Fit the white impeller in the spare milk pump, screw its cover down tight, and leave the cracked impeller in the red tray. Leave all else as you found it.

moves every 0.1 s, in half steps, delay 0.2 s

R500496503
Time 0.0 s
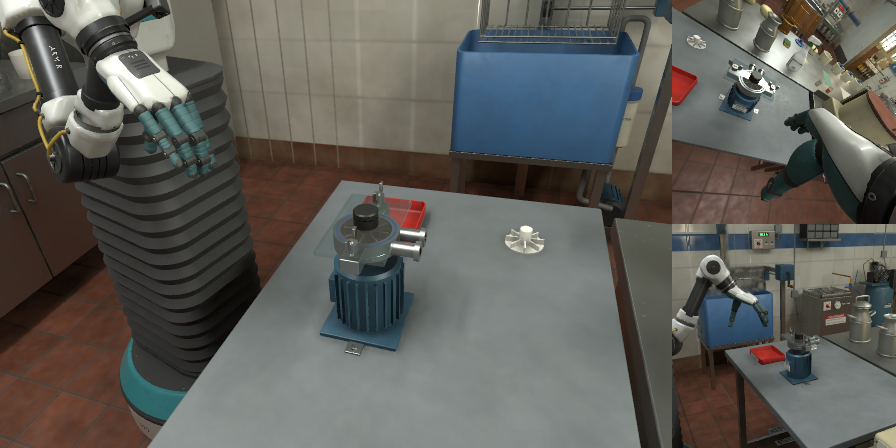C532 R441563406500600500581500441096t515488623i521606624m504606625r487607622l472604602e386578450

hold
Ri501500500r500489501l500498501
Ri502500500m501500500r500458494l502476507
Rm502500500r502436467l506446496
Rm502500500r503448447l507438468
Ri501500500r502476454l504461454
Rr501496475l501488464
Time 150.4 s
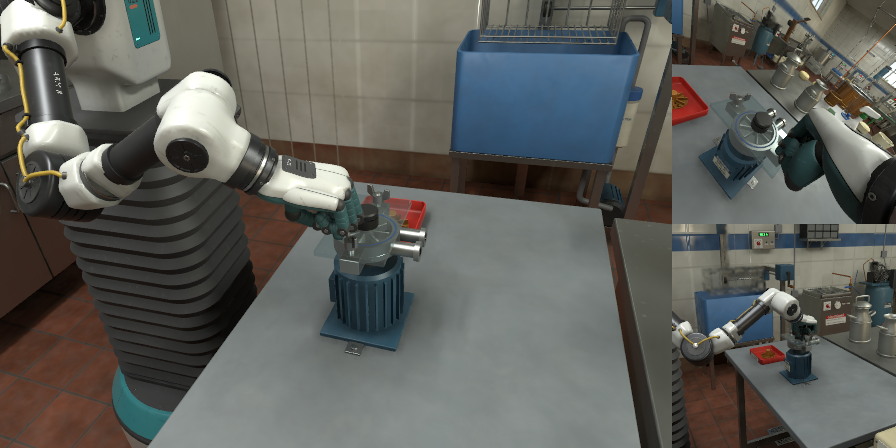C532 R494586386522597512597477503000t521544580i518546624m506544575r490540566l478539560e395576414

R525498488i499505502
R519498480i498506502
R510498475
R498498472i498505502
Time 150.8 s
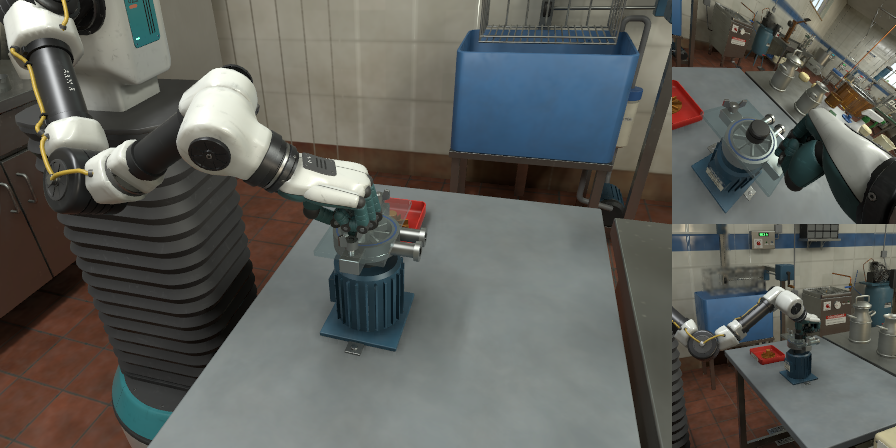C532 R499586386522597512597477503000t521544580i518544623m506544575r490540566l478539560e403576416

R487496473i499505501
R478496477i499503501
R469496486i499502501
R467496496
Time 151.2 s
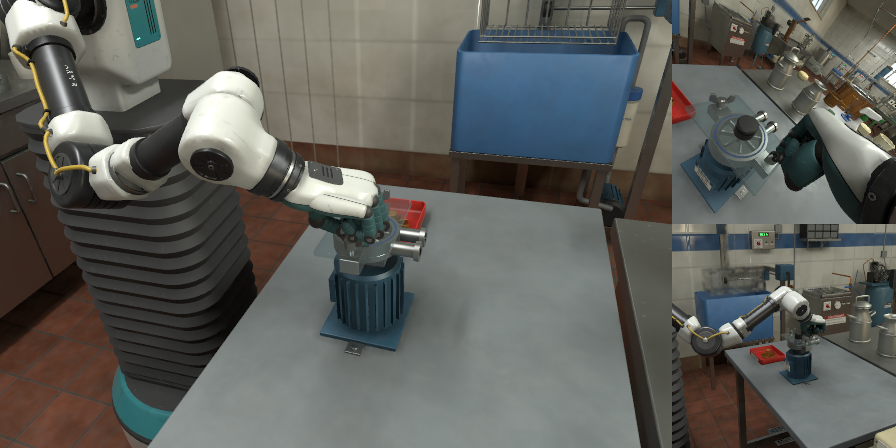C532 R500587381522597513597477504000t521544580i517550625m506544575r490540566l478539560e405573415

R468496507i500498499
R470496516i500497499
R478496524i500496499
R488498530i500495498
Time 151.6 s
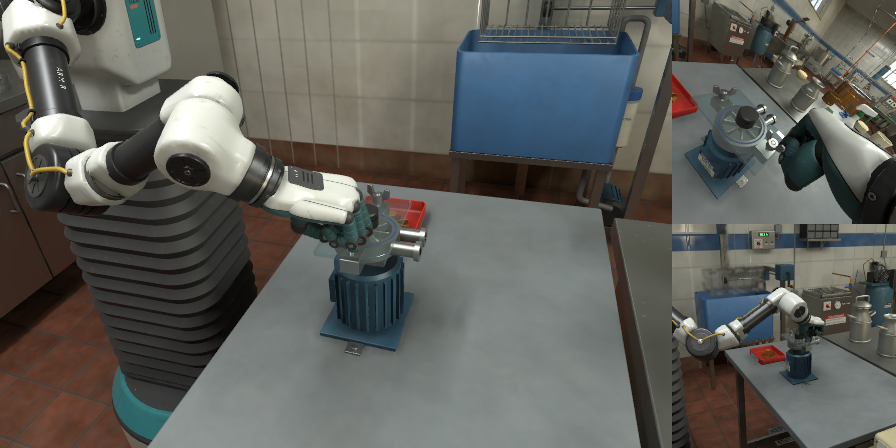C532 R495586379523597512597477503000t521544580i516555627m506544575r490540566l478539560e397573412

R498496532i501494498
R508496531i500495498
R521498525i500499500
R528498517i500499500
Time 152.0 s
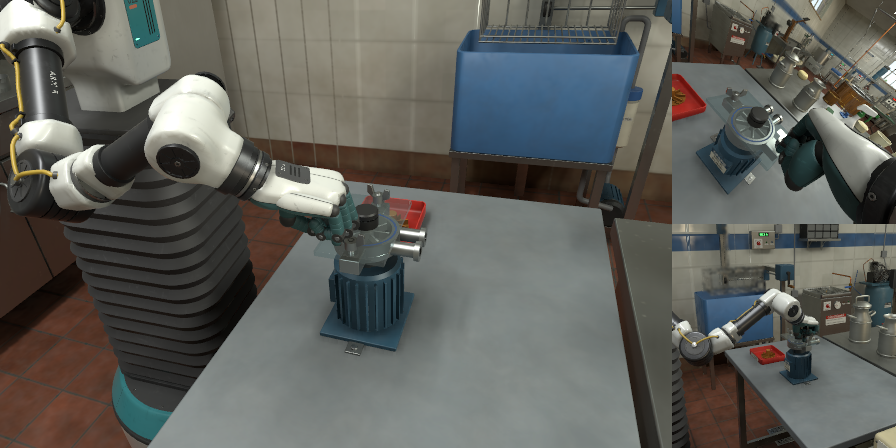C532 R492586384523597512597477503000t521544580i517548624m506544575r490540566l478539560e392575412

R530498508
R529498500
R523498489
R519498480
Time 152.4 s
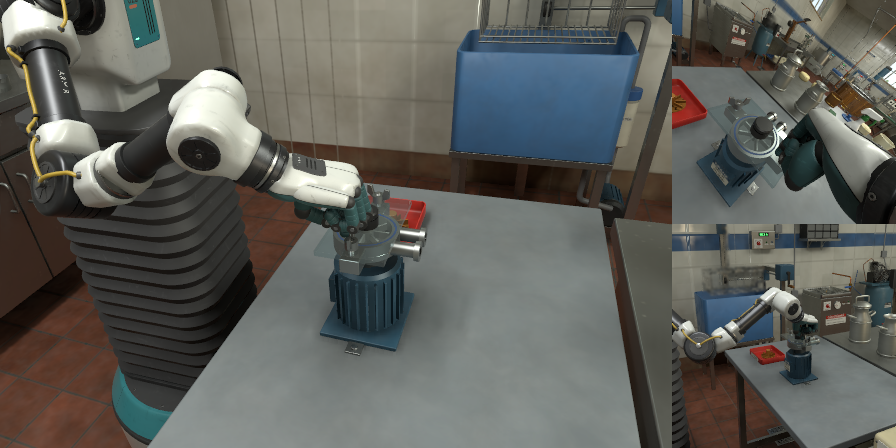C532 R497586387522597512597477503000t521544580i518543623m506544575r490540566l478539560e399577416

R510498475i499503501
R498498472i499504501
R486498471
R477496475i499503501
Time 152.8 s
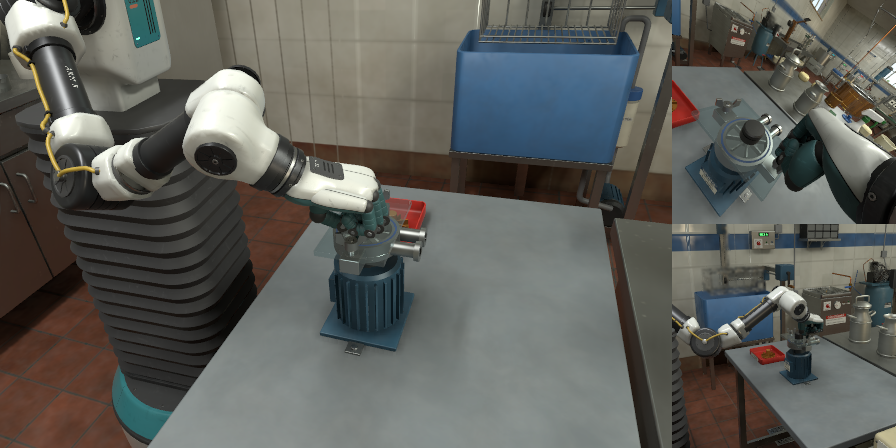C532 R501587384522597513597477504000t521544580i518544623m506544575r490540566l478539560e405574416

R468496484i499503501
R464496495i499503501
R468496507i500499500
R474498515i500497499
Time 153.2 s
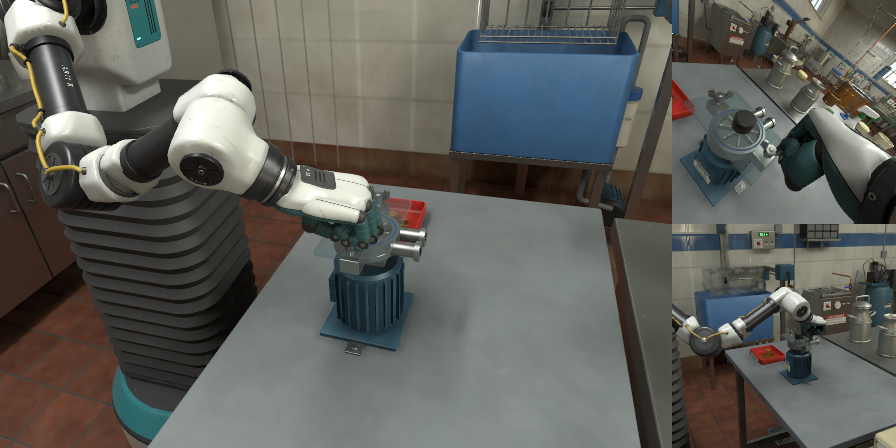C532 R498587379523597512597477503000t521544580i517550625m506544575r490540566l478539560e401573413

R484498512i501494498
R492496511i501493498
Ri501493498
Ri501492498
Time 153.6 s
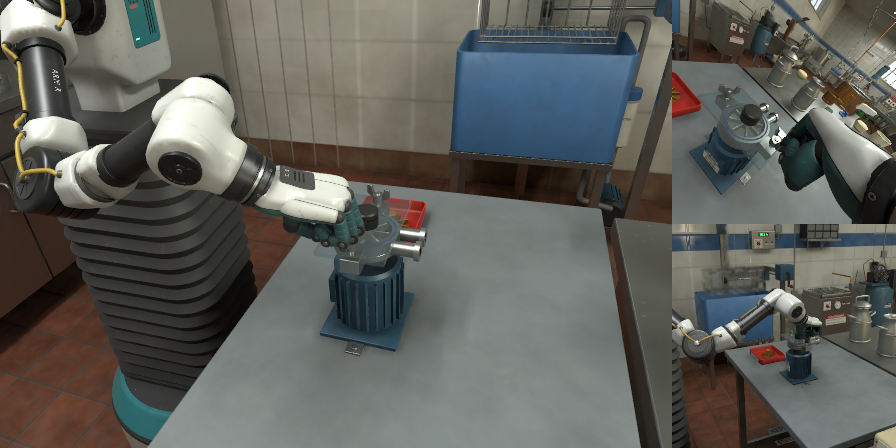C532 R493587380523597512597477503000t521544580i516553626m506544575r490540566l478539560e395574411

R497496504i501495498
R495496509i500496498
R491496518i500498499
R495496527i499500500
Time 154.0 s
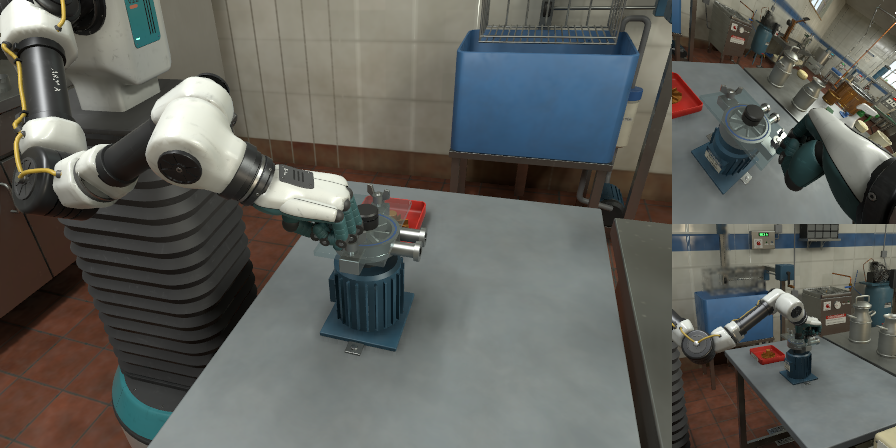C532 R493587381522597512597477503000t521544580i517547624m506544575r490540566l478539560e394574411

R503496530i499501500
R514498529
R524498522i500501500
R529498515i499503501
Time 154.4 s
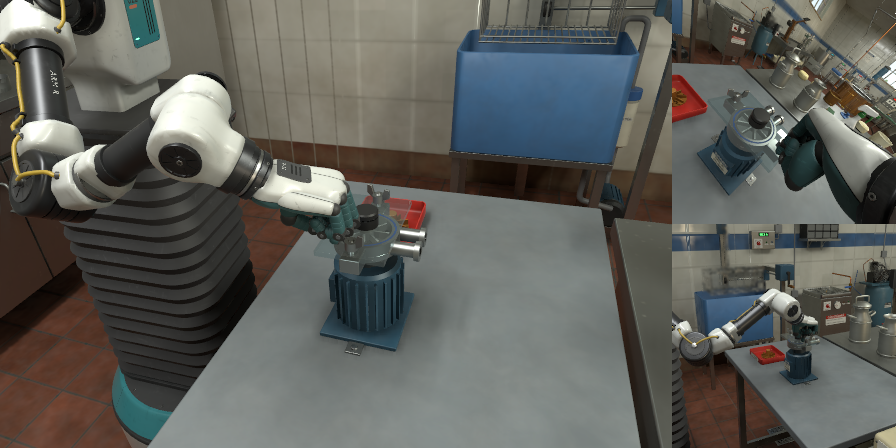C532 R492587385523597512597477503000t521544580i517546624m506544575r490540566l478539560e393575412

R530500503
R528500493i499503501
R524498484i499502501
R516498477i500501500
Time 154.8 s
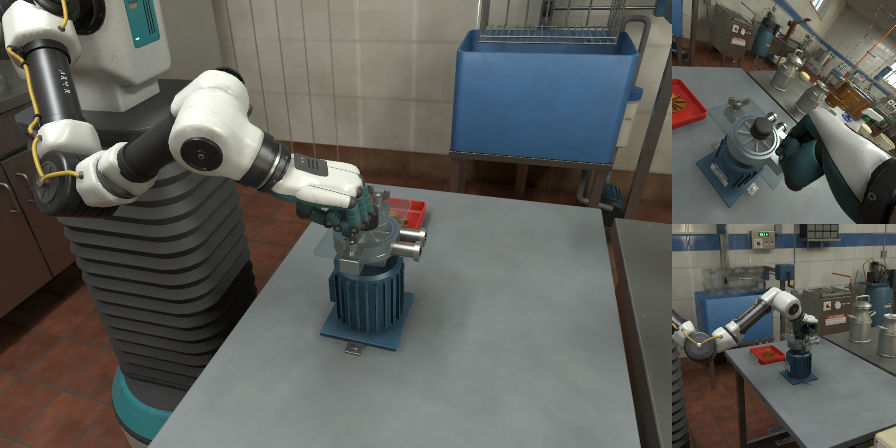C532 R497587387522597512597477503000t521544580i518545623m506544575r490540566l478539560e400577416

R505498473i499500500
R492496473i500499499
R482496476i500499500
R474496482
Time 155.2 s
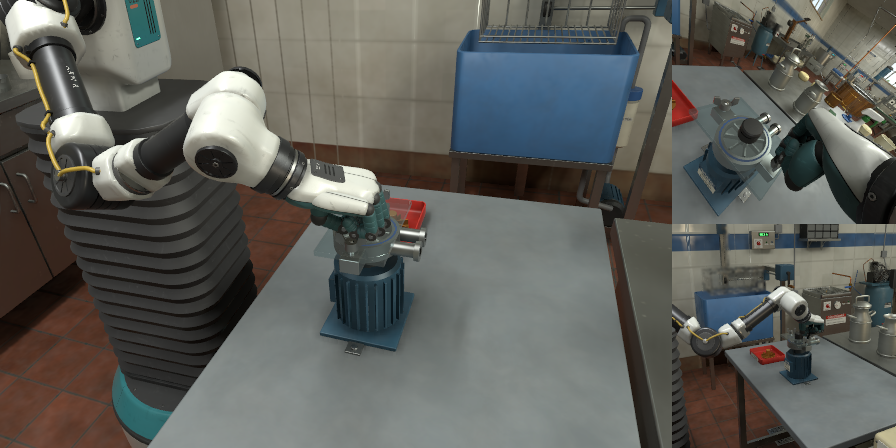C532 R501587383522597513597477504000t521544580i518545623m506544575r490540566l478539560e405574416

R466496490i501492497
R465496501i501494497
R468496513i501492497
R475496521i501492497
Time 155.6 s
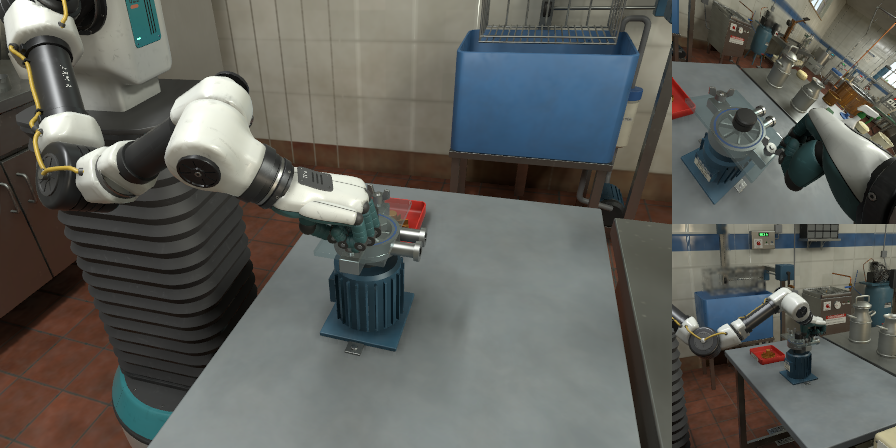C532 R496587379523597512597477503000t521544580i517548624m506544575r490540566l478539560e398573412

R483496528i501493497
R495496531i502492496
R506496531
R515498526
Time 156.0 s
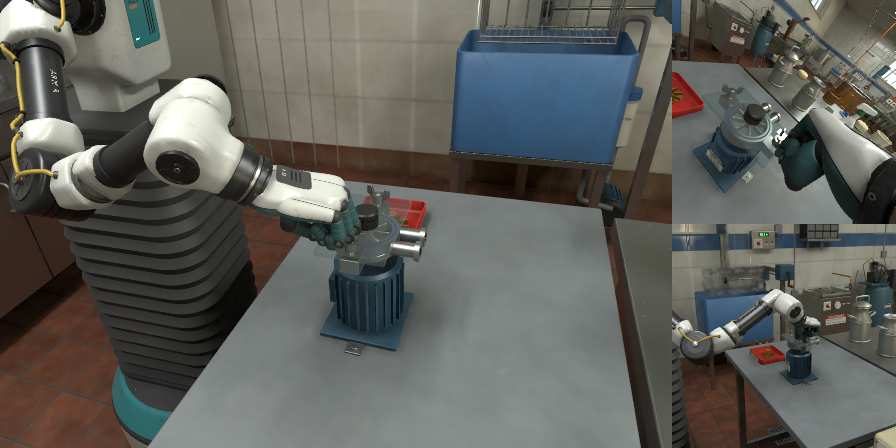C532 R491587382523597512597477503000t521544580i519541621m506544575r490540566l478539560e393574411

R522498518i500502501
R528496511i498509504
R528496502i498510505
R525496492i498508504
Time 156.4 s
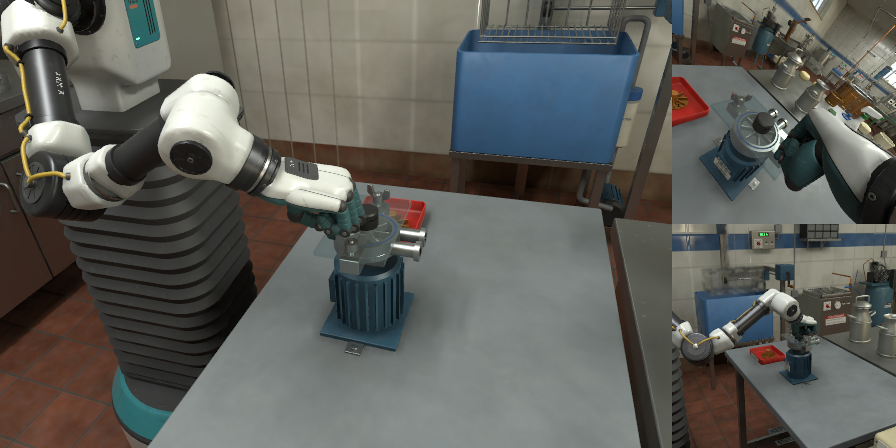C532 R494587387522597512597477503000t521544580i519537619m506544575r490540566l478539560e396577414

R519496484498500501500i499504502
R512496479
R502496477
R493496477
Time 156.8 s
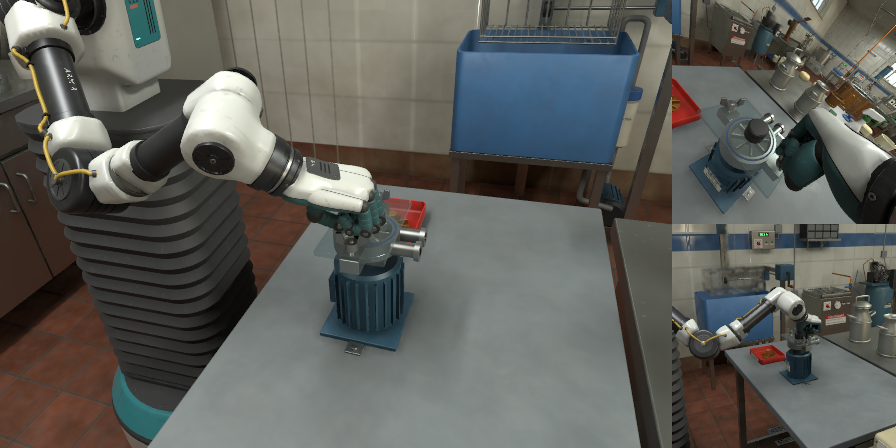C532 R500587385522597512597478503000t521544580i517548624m506544575r490540566l478539560e404576417

R482496476
R473496482
R469498490
R468498502
